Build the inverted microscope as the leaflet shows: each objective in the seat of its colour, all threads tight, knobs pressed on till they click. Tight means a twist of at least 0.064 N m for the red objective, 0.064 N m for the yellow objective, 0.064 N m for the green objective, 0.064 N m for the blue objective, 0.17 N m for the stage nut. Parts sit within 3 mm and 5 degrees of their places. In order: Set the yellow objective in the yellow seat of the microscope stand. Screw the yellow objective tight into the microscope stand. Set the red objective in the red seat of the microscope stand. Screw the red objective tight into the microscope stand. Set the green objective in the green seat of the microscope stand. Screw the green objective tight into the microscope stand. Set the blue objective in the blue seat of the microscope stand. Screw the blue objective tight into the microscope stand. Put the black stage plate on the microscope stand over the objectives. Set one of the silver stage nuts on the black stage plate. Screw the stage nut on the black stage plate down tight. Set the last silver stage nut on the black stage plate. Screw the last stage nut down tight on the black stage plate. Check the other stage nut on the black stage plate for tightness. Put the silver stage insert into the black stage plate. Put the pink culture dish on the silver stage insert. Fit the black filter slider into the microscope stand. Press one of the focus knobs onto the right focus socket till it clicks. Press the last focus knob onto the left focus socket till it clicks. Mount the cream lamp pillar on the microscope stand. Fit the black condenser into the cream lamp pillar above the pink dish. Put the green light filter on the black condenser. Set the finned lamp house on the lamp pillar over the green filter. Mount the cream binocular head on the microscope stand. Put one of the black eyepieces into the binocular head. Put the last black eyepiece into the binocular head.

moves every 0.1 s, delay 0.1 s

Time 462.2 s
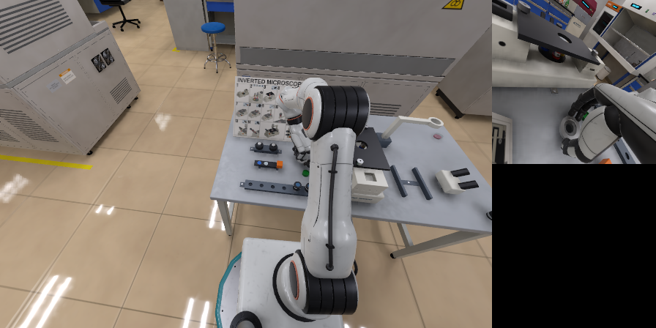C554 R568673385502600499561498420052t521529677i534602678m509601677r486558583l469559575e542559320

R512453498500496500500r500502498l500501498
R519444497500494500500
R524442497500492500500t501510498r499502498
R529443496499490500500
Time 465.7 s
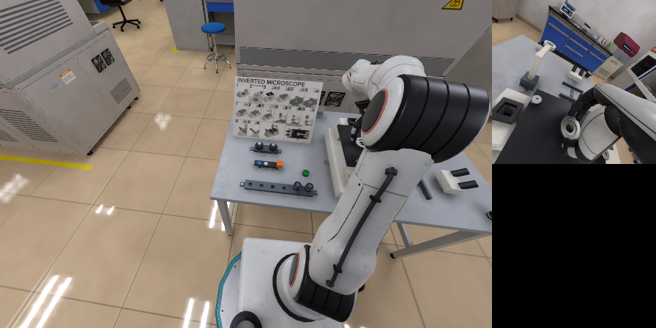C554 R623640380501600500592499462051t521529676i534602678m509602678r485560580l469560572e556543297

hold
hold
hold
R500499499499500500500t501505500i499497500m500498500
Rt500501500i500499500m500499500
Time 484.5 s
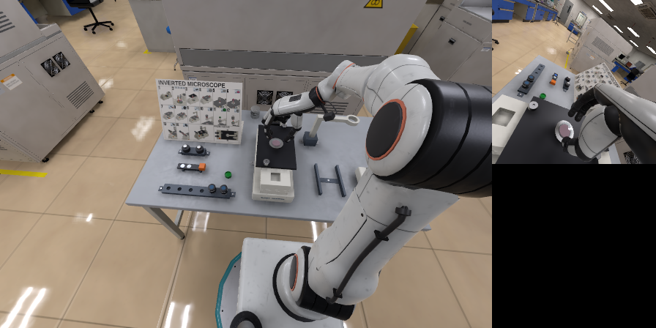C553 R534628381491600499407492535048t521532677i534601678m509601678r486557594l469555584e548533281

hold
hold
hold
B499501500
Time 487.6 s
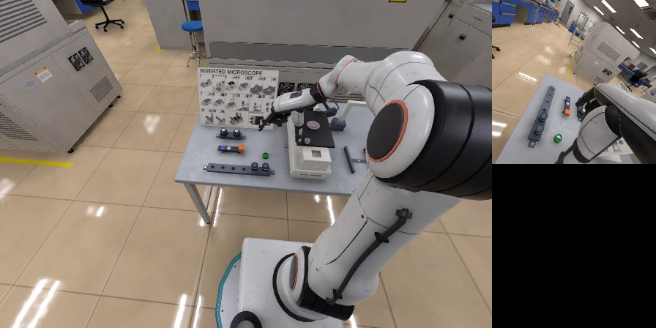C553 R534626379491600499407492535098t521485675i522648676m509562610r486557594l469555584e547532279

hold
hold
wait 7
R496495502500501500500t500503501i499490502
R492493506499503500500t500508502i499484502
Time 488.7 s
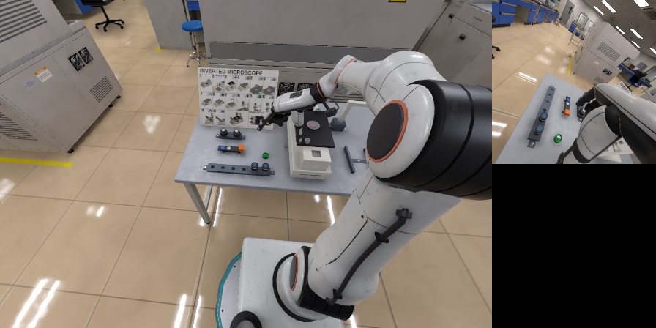C553 R533626379491600499407492535099t521484675i522647676m508562606r486557594l469555584e547532279

R486502512496508501500t500511501i500484501
R482515516493515503500t500512500i500488500
R480523517490523506500t500510500i500489500
R481525516488528508500t500511500i500488500
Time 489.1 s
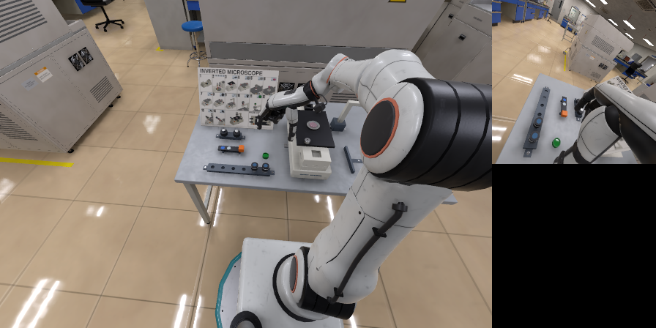C553 R528628384489599493412493547077t522497677i522629678m508562606r486557594l469555584e547533283

R483527515488531509500t500512500i500488500
R484528514490532511500t500511500i500488500
R485529513492533512500t500510500i500488500
R486528511493532513500t500510500i500488500
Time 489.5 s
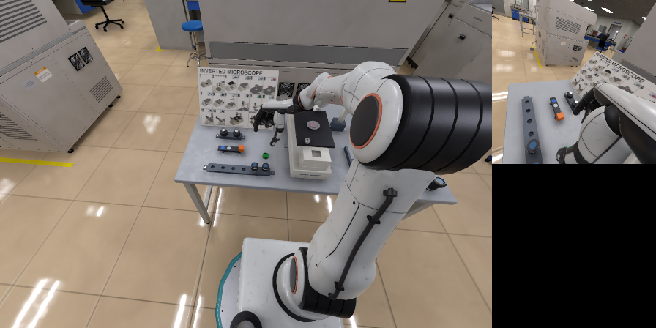C553 R519639391470594483441497581055t522511677i521613678m508562606r486557594l469555584e547535288

R485528509495531514500t500510500i500495500
R486528507496530513500t500510500i500495500
R487527506497526512500t500510500
R487525505499521510500t500500499i500498500
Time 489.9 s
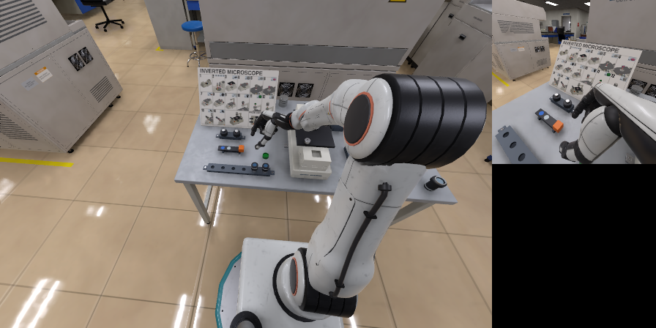C553 R510652397444583494488500599036t522525677i522603678m508562606r486557594l469555584e545536291

R487523504500516507500t500501500i500499500
R487520502501511504500t500505500i500498500
R490516501501506502500t500505500
R493511500t500505500
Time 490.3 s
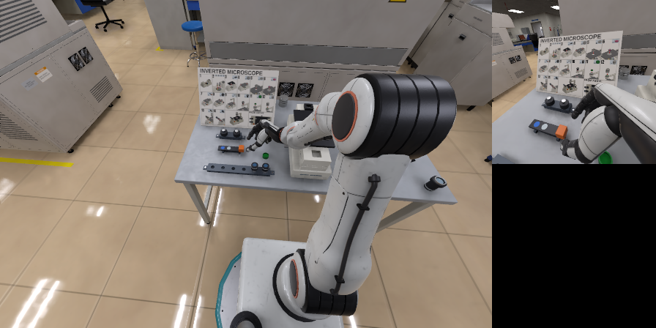C553 R504661399436577505507500600032t522528677i522602678m508562606r486557594l469555584e544538295

R496506500i500495499m500500499r500500499
R497503499500501500500t499500500i499499500m501500500r499500500
R498501499t500501500
hold
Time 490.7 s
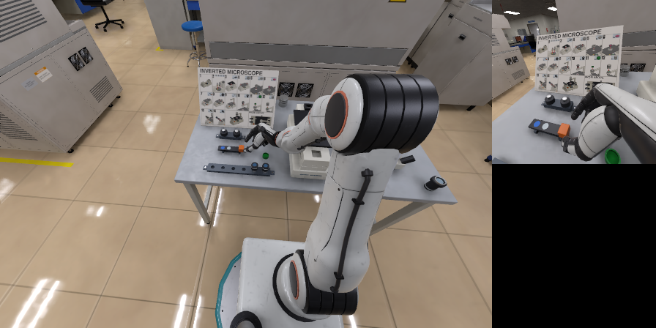C553 R502664400436576506510500600027t521532677i522599678m509562605r486557594l469555584e542539297

Rt500501500m499500500
hold
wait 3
R496506501
R491512502
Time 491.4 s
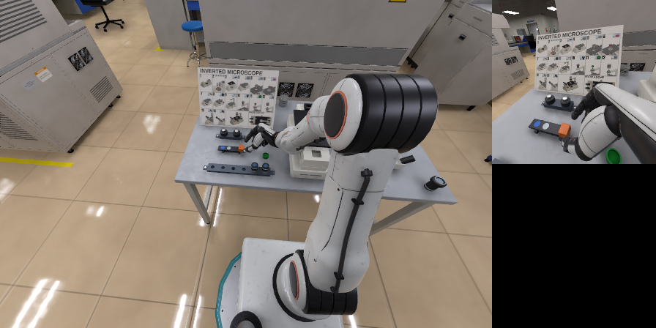C553 R502665400436577506510500599026t521533677i521600678m509562605r485557594l469555584e542540298

R488514501
R490511500
R495506500
hold
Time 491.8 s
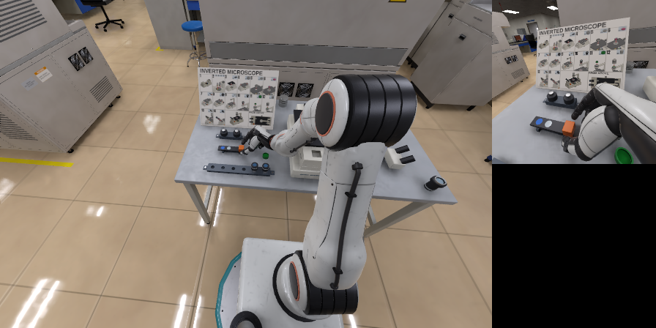C553 R497670401436577506510500600026t521533677i521600678m509562605r485557594l469555584e540542302

hold
Rt500503500i500496500
Rt500505500i500494500
R500499499t500505500i500494500
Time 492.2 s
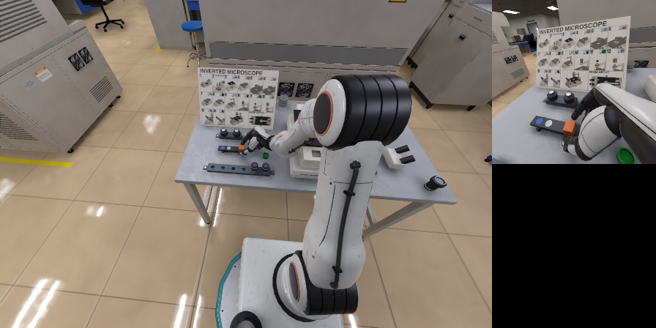C553 R497671401436577506510500600022t522535677i522597678m509561605r485557594l469555584e540542302

Rt500504500i500494500
Rt500504500i500494500
Rt500504500i500493500
Rt499504500i500493500
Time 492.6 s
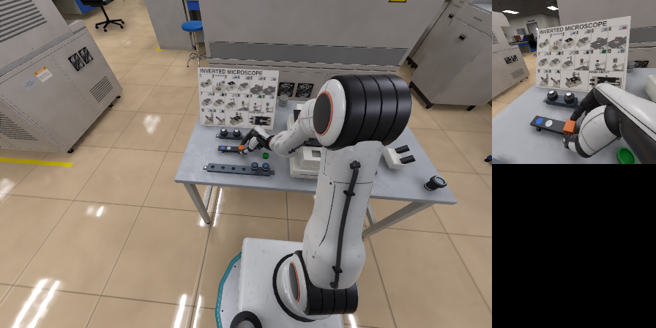C553 R497671401436577506510500600014t522540677i522590679m509561605r485557594l469555584e540542302

Rt500501500i500497499
Rt501512497i502487496m500500498r500500498l501501499
Rt502524492i504477491m500500495r500500496l501501496
Rt503532489i505470488r500500496
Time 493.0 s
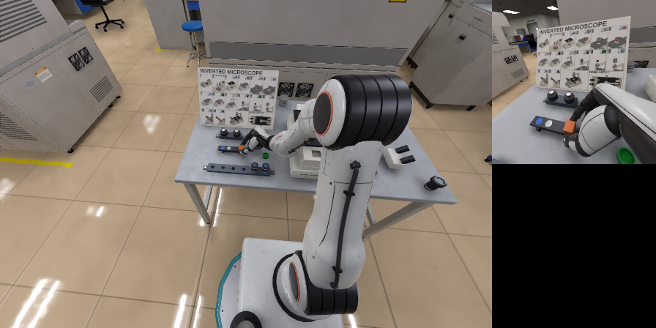C553 R497671401436577506510500600011t522542676i522587678m509562603r485557592l470556583e540542302

Rm500500495r500500496l501501496
Ri505470488m500500496r500500496l501501497
Rt503531490m500500496r500501496l501501497
Rm500500496r500501496l500501497
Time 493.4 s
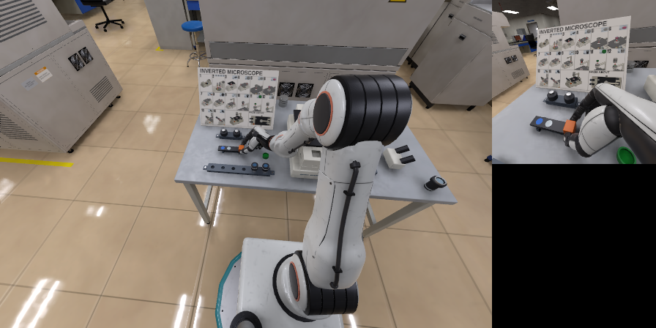C553 R497671401436577506510500600011t522542676i522587678m509562598r486557587l470557578e540542302

R501497499m500500496r500501496l500501497
R501490499m500500496r500501496l500501497
R501481499m500500496r500501496l500501497
R505467497m500501496r500501497
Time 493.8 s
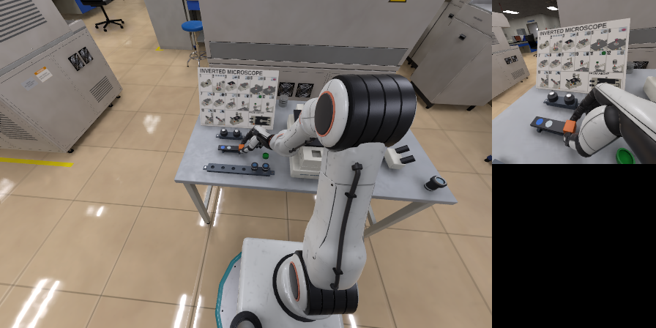C553 R497667401436577506510500599011t521542676i522587678m509562592r486559582l469559574e541540299

R510455496
R521449493m500501498r499502499
R531449490
R541452486
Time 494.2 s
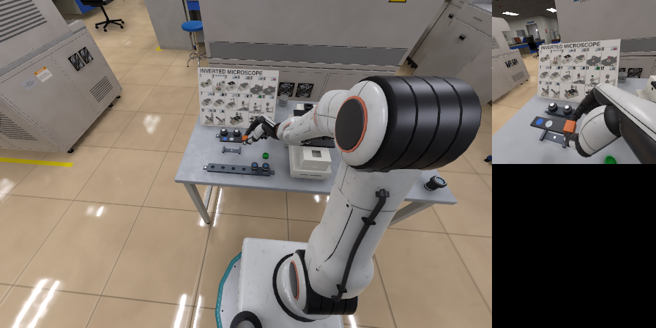C553 R505647398436577507511500599012t521542676i522587678m509564589r485560580l469559573e543533283

R547459485500499500500
R551466484
R553471483
R557475482
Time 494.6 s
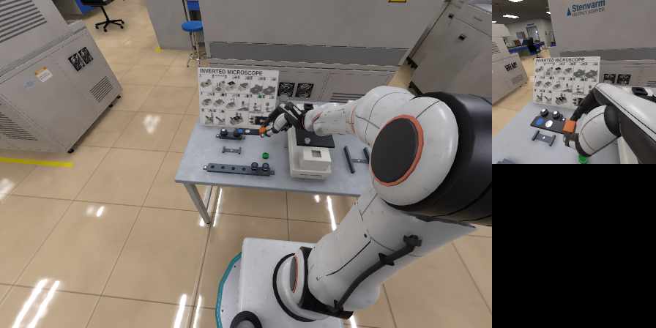C553 R523633392436577508511499599012t521542676i522587678m509564589r485560580l469559573e545531272

R558478481
R559482481
R560485481
R561489482
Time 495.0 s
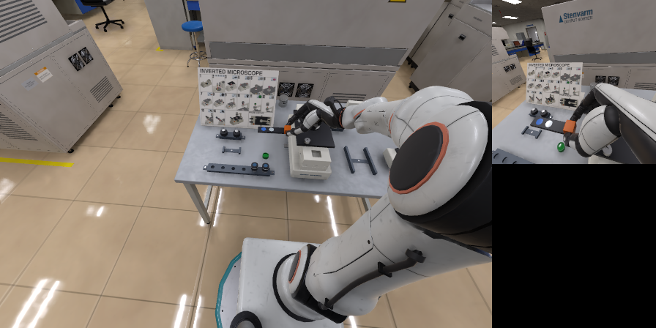C553 R551623383436577508511499599012t521542676i522587678m509564589r485560580l469559573e547530266

R560492482
R560494482
R561496482
R562499482
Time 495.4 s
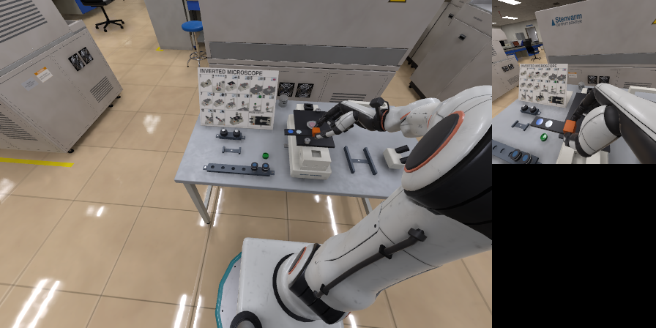C553 R573620377436576508511499599012t521542676i522587678m509564589r485560580l469559573e552531269

R562503482
R560507483
R560510483
R559515485
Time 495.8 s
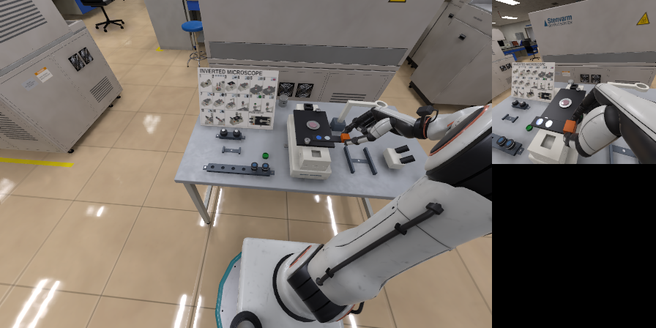C553 R603623368436576507510499599012t521542676i522587678m509564589r485560580l469559573e568536276

R557521486
R547528490
R537534494
R521537500
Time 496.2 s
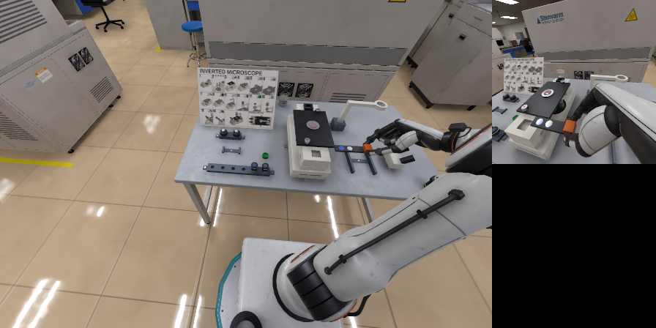C553 R623634364435576507510500600012t521542676i522587678m509564589r485560580l469559573e585545281

R509539504
R497535507
R492527508
R491517506
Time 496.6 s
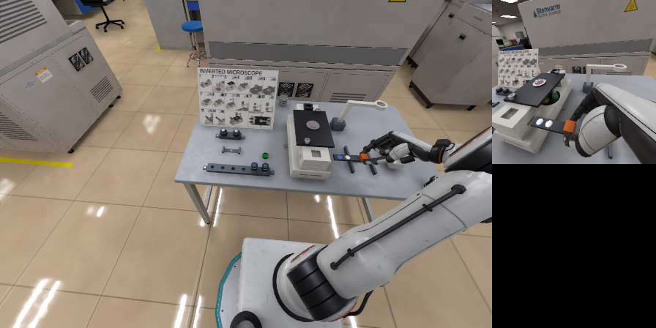C553 R624648367435576506509500600012t521542676i522587678m509564589r485560580l469559573e591550285

R492508503
R494502501
R496499500500500500500
R497499499
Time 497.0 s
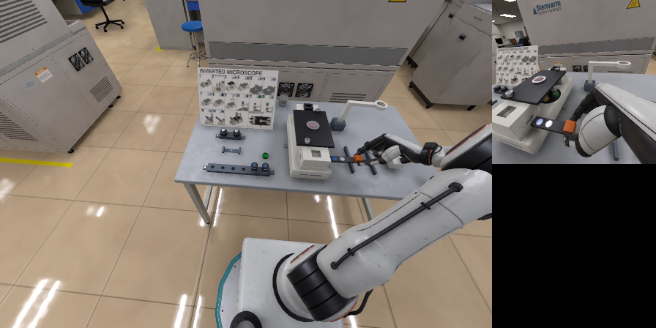C553 R622651368435576506510500600012t521542676i522587678m509564589r485560580l469559573e590550286

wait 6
R499499500
hold
hold
hold
R498499499t504532489i505471489r500501499
R496499500499501500500
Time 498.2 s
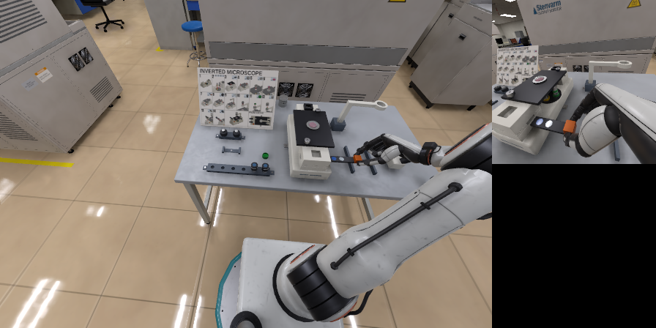C553 R622651368435576506510500600012t521542676i522587678m509564589r485560580l469559573e590550286

R494499500498501501500
R494499500498501501500
R495500500
R494499500
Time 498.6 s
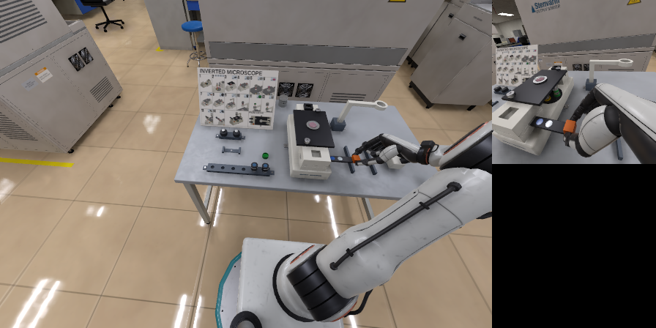C553 R620651368435576505511502599011t521542676i522587678m509564589r486561580l469559573e589549286

R493499500
R493499500
R494499500
R494499500
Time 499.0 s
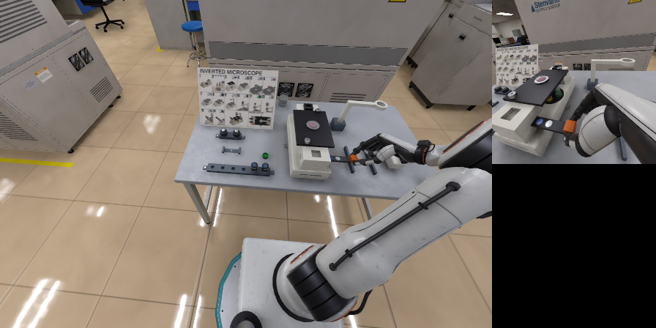C553 R617651368435576505511503599011t521542676i522587678m509564589r486561580l469559573e587548286

R494499500
R493499500
R493499500
R494499500
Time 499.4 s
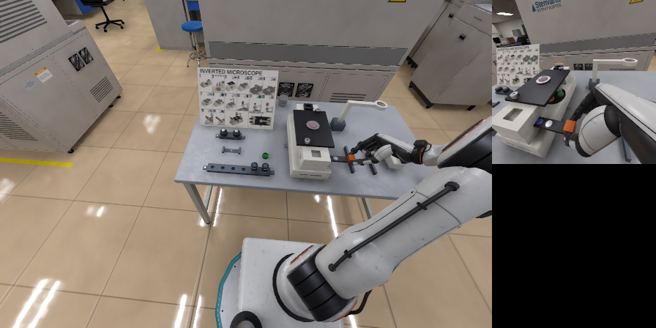C553 R615651369435576505511502599011t521542676i522587678m509564589r486561580l469559573e586547286

R494499500
R494499500
R494499500500500501500
R494499500
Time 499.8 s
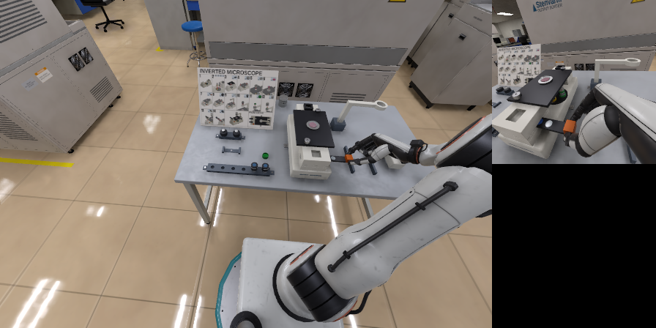C553 R613651369435575505511503599011t521542676i522587678m509564589r486561580l469559573e585546285

R494499500500500502500
R494499500500500503500
R494500500500500503500
R494500500501500503500
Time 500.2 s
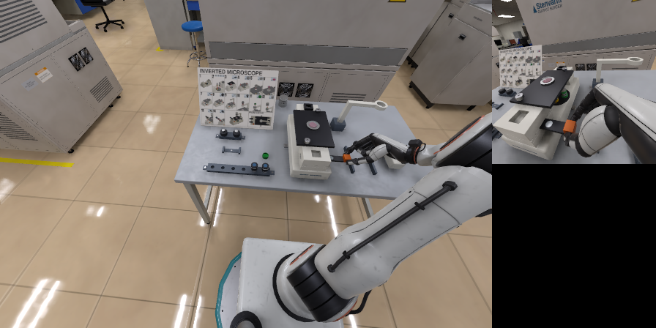C553 R611651369433574505511503599011t521542676i522587678m509564589r486561580l469559573e585546286

R494500500501500504500
R495500500500500504500
R495499500500500503500
R494499500501500503500
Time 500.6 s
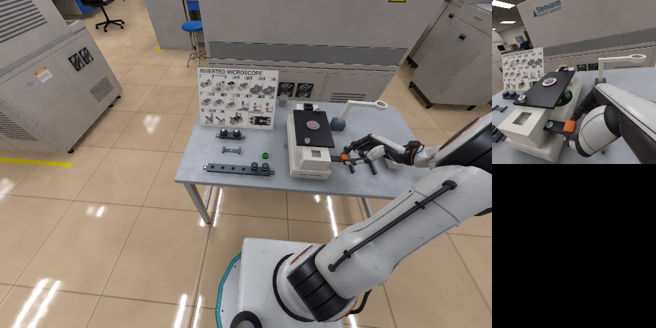C553 R608651369429570506511503599011t521542676i522587678m509564589r486561580l469559573e586547286

R494500499501500504500
R494500499500500504500
R494500500500500504500
R494499500500500504500
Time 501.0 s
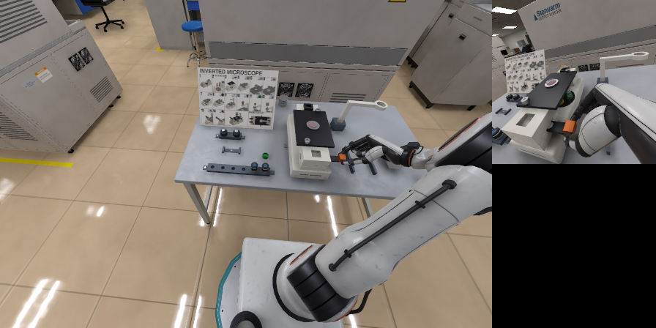C553 R605651369426566506511503599011t521542676i522587678m509564589r486561580l469559573e587548287

R494499500500500504500
R494499500501500504500
R494500500501500504500
R495500500500500505500
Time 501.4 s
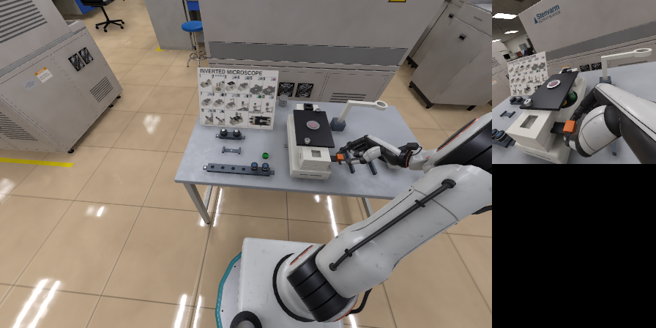C553 R603651370423563506510503599011t521542676i522587678m509564589r486561580l469559573e587549288

R494499500500500504500
R494500500500500504500
R494499500
R494500500500500503500
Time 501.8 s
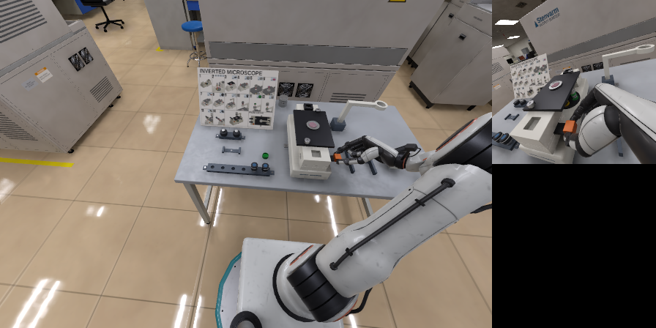C553 R601652370419558506510503599011t521542676i522587678m509564589r486561580l469559573e588550289

R494499499
R494499499
R494498500
R493499500
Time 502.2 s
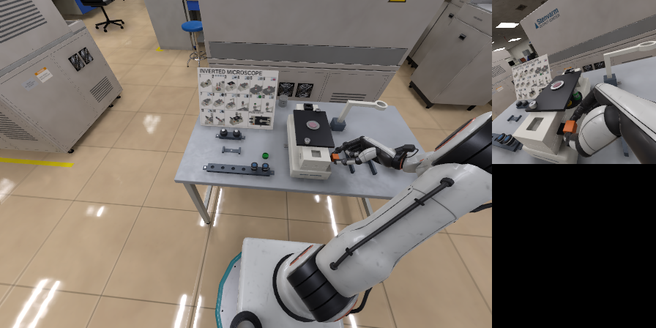C553 R598651370418557507510503599011t521542676i522587678m509564589r486561580l469559573e587549289

R493499500
R494499500
R494499500
R494499500
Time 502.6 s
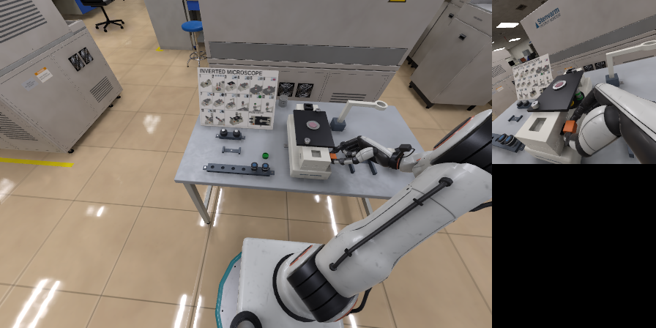C553 R596652371418557507510503599011t521542676i522587678m509564589r486561580l469559573e586549289

R494498500
R494498500
R493499500
R493499500
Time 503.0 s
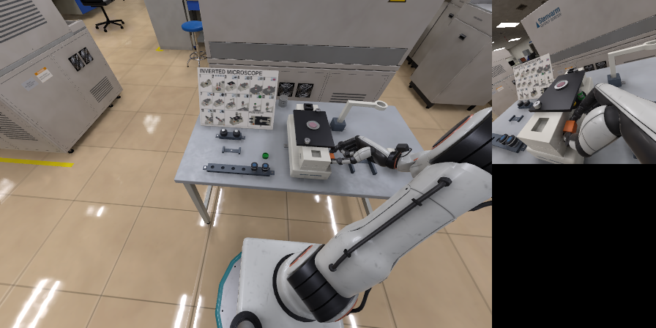C553 R594651371418557507510503599011t521542676i522587678m509564589r486561580l469559573e585548289

R495499500t506531489
R500499499
hold
hold
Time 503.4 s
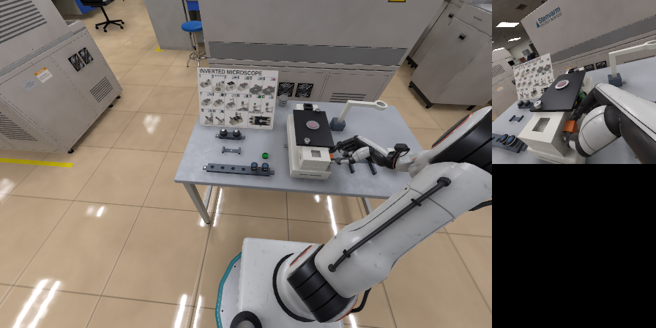C553 R593651371418557507510503599011t522543676i522587678m509564589r486561580l469559573e585548289

R499499500
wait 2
R499499500501500500500t502516496i502485496
Rt499500500i500499500
Rt500499500i500501500
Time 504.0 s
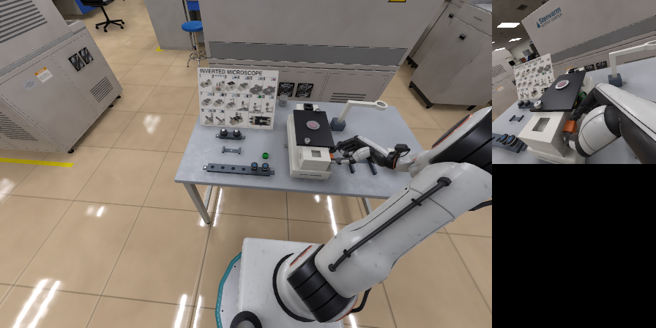C553 R593651371418557507510503599012t522542676i522587678m509564589r486561580l469559573e585548289

Rt500499500i500501500
R499500499t501499500i500502500
Rt501498500i500503500
Rt501495499i500508499m500499506r500497504l500499502
